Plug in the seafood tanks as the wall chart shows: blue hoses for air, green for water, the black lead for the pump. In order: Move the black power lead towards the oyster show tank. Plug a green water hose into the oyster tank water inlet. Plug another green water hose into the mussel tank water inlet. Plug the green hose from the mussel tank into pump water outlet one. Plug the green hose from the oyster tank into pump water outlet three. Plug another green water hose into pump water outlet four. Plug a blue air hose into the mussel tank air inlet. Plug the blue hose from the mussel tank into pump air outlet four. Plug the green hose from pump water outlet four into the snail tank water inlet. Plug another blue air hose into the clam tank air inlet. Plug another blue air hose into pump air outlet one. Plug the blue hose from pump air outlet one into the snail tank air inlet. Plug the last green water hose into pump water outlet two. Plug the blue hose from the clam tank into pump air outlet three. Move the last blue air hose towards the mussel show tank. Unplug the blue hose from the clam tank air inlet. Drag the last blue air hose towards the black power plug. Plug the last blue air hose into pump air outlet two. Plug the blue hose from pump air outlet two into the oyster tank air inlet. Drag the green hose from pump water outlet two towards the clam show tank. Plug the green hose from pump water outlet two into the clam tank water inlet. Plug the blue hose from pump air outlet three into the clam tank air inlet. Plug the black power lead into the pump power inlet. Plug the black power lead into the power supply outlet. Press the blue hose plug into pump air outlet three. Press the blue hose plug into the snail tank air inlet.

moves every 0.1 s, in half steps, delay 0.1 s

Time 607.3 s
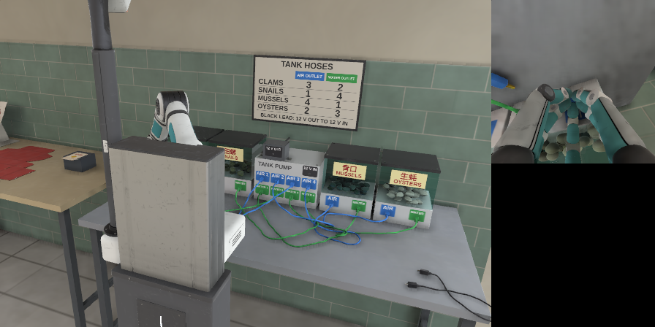C520 R419676682517588545504454589011t500484646i509496647m507510647r493510647l490496646e442568573

Rt500501500i502501499m499499498r501499498l499501499
Rt500506497i493504495m494492494r506492494l507504495
Rt500512493i484506489m488485488r510486489l516507489
R501498498t500513492i483506488m488483487r511485487l517507488
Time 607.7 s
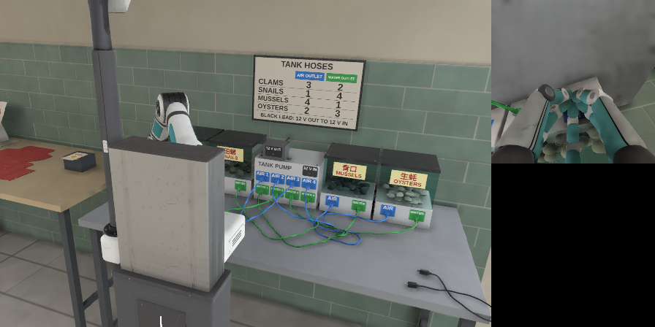C520 R420676684517588545504454589008t500485646i508496645m507509646r494508646l491496645e442570573

R503498500t500508494i490505491m491488490r508490490l511506491
R506498502t500495499i506500498m502502497r499503497l495501498
Rt500482501i523494502m512516501r489517501l478495502
R504496498t500480502i527493503m514520502r486521503l473494503
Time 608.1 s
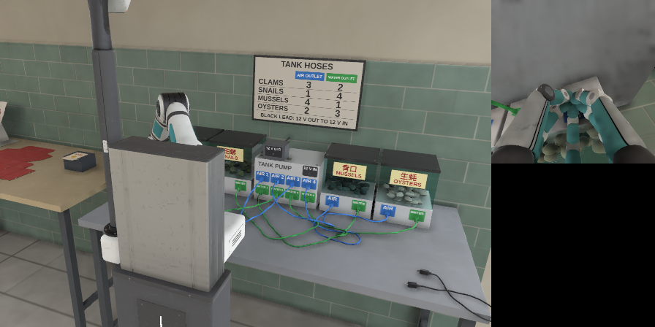C520 R420676684517588545504454589006t500485644i507496643m507508644r495506644l492495644e442570574

R502492494i521494504r483525505l479495503
R502488491r483526505
R502484488495500503500r483527504
R499478489489500504500i501500500r484527505l499500500
